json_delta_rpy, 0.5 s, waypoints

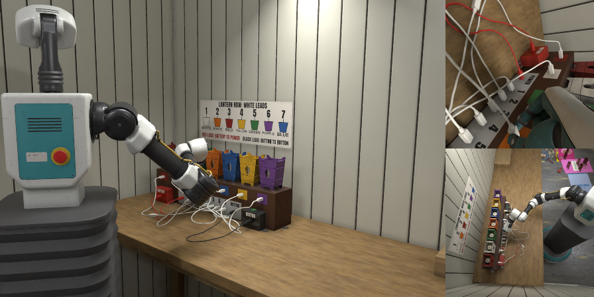R 497 -491 128, 27 -58 -77, 75 63 -21, 0, tips 18 38 123, 17 58 126, 6 45 63, -10 43 56, -22 42 51. Base. Camera -1166 -266 530, 97 -18 -14, -18 -98 0

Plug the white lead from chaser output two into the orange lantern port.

{"arm": {"position": {"x": 1.9, "y": -4.6, "z": -0.8}, "rotation": {"roll": -0.5, "pitch": -0.1, "yaw": -0.2}, "thumb": {"thumb_x": 0.2, "thumb_y": 17.4, "thumb_z": -7.1}, "index": {"index_x": 2.9, "index_y": -21.7, "index_z": -8.9}, "middle": {"middle_x": 0.0, "middle_y": 0.0, "middle_z": -0.1}, "ring": {"ring_x": -0.1, "ring_y": 0.2, "ring_z": -0.3}, "little": {"little_x": 0.4, "little_y": 0.0, "little_z": 0.0}}}
